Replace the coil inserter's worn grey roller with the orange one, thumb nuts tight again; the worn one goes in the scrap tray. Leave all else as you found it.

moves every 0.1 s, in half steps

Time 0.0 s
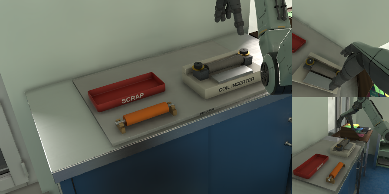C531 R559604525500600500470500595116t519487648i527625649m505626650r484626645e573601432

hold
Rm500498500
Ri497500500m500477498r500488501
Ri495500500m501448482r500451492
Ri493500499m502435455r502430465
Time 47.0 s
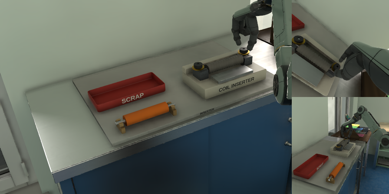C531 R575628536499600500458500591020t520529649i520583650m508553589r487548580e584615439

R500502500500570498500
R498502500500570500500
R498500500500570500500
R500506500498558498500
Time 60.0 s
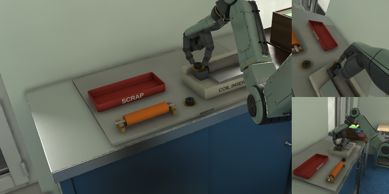C531 R533630517500600500420500560013t518534648i523577650m508554576r486552567e567623432

R500486500t500495500i500504500m500500501r500500501
Ri498506500m500499506r500498505
Rt501496500m500498509r501497508
Ri497502500m500498509r501497508
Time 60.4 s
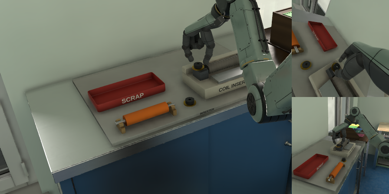C531 R533629517500600500420500560020t518529648i521583650m509552583r486549574e567622433

Ri498501500m499500507r500499506
Rm499501505r500500504
R498500500m500500503r500500503
Rm500500502
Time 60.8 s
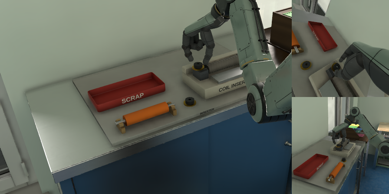C531 R532629517500600500420500560020t519529648i520584650m508552589r487548579e566622433

R498500500
hold
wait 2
R500500500500534500500t500503500i500496500
R500500500500568500500t501506500i501495500
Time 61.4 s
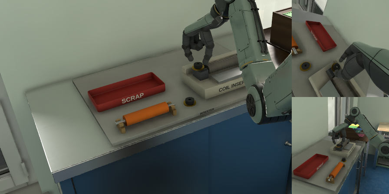C531 R532629517500600500427500568020t519529648i520583650m508552589r487548579e566623431

R498500498500578500500t501510500i501495500
R498498498500580500500t500504500i500494500
R500500500500580498500t500503500i500495500
R500500500500580498500t500498500i500499500
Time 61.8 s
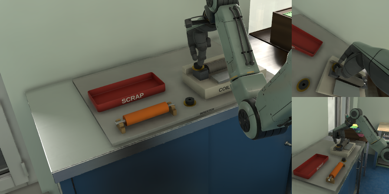C531 R532629517499600500479500598009t520536648i521576650m508552589r487548579e559627425

R500500500500580498500t500506499i501494498m500500499r500500499
R500500500500580498500t500500501i500498500m500501500r500500501
R498500500500580498500t500500501i499500500
R498500500500574498500t501506498i501493498m500500499r500500499
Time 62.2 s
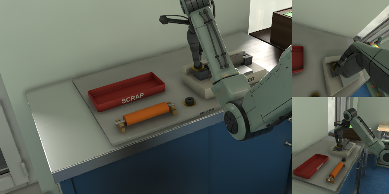C531 R532629517499600500539501592007t519537649i521574650m508553589r487548580e550625425

R498498500500546498500t500501499i500500501m500500501r500500499
R500500500500516498500t500501500i500501501r500500499
Rr500500501
hold
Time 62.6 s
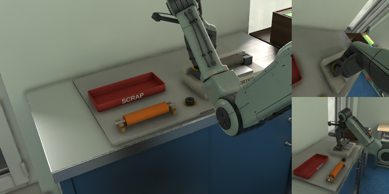C531 R532629517500600500557500582005t520539649i521573650m508553590r487548579e546623426

R500502500500500500500
R500512500
R500522500500494500500
R500516500500462500500
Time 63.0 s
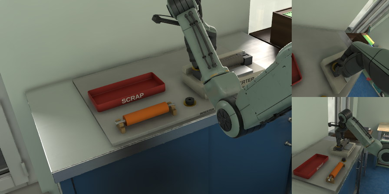C531 R532631517500600500557500582006t520539649i521574650m508553590r487548580e547624425

R500512498498426500500
R500514500498412500500
R500514500500412500500
R500512500500412500500t499500500
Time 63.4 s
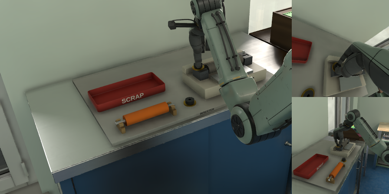C531 R532631517500600501499499600006t520539649i521574650m508553590r487548580e556628423

R500512500498412500500t498500500i500499500
R500514500498412502500
R500514500498412502500
R500512500498412500500
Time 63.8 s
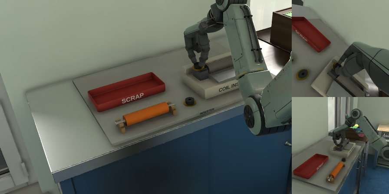C531 R532631517500600501437499578006t520538649i521574650m508553590r487548580e564626428

R500514500498412500500
R500512500498410502500
R500504500498436502500
R500492500i500500499
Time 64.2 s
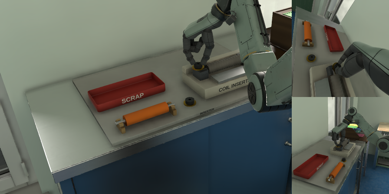C531 R532631517500600501404500528006t520538649i521573650m508553590r487548580e568617439

R500488500498522500500
R500492500500564500500
R500498498500584500500t501500500i500501501
R500498498500588500500
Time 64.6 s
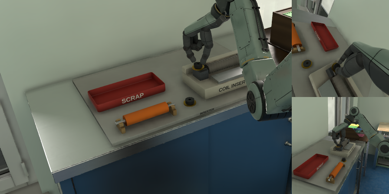C531 R532629517500600500417500556006t519539649i521573649m508553590r487548580e566622433

R498500500500590500500
R498502500500590500500
R498500500502590498500
R498498500502590498500
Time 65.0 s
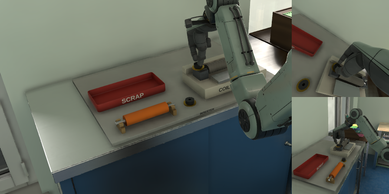C531 R532629517499600499472500596006t520539649i521574650m508553590r487548580e559628425

R500498498500590498500
R500500500500590498500
R498500502500588498500
R498508500498562498500
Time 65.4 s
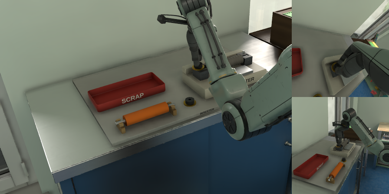C531 R532629517499600500547500588006t520539649i521574650m508553590r487548580e549625425

R498520500498524498500
R500518500500478498500
R500514498498436500500
R500514500498414500500
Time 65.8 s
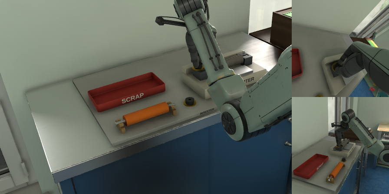C531 R532631517500600501537500593006t520539649i521574650m508553590r487548580e550626424

R500514500498410500500t499500500
R500514500498412500500
R498514500500412500500t498501500
R498514500500412500500
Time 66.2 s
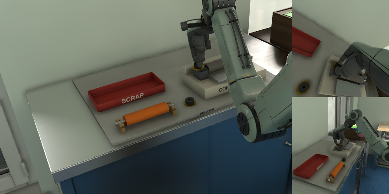C531 R532631517500600501471499596006t520538649i521574650m508553590r487548580e560628424

R500514500498412500500
R500514500498412500500
R500514502498410502500
R500514502498408502500
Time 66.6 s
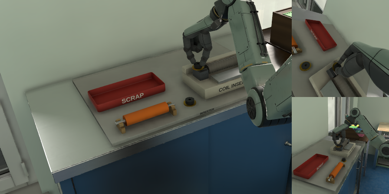C531 R532631517501600501418500557006t519538649i521574650m508553590r487548580e566622433

R500508500498426502500
R500496500498462500500
R500490500
R500492500i500500499
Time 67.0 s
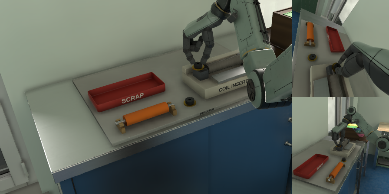C531 R532630517500600500403500526005t519539649i521574650m508553590r487548580e568616440

hold
Rt501500500
Ri500500501
hold
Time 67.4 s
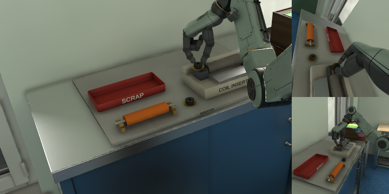C531 R532629517500600500403500526005t519539649i521574650m508553590r487548580e568616440

R498498500500504500500
R500498500500534500500
R500500500500570500500
R498502498500586500500
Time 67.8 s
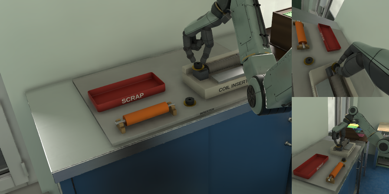C531 R532629517500600500414500551005t520539649i521573651m508553590r487548580e567620435

R498500498500590500500
R500500498502590500500
R498500500502590500500
R498500500500590500500
